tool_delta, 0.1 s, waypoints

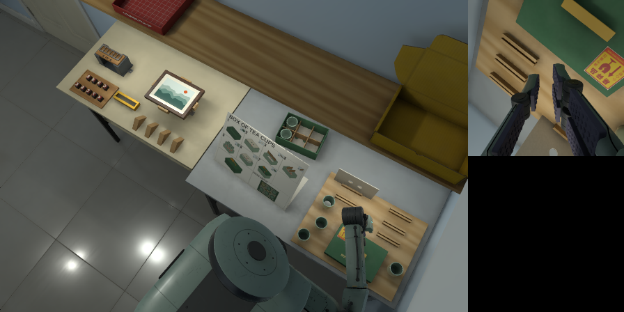R 425 1630 343, 40 92 -1, -92 40 2, 16. Base. Camera 1763, -6 92 39, 100 7 0

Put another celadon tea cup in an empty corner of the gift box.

R557475511507499527499 B500500500
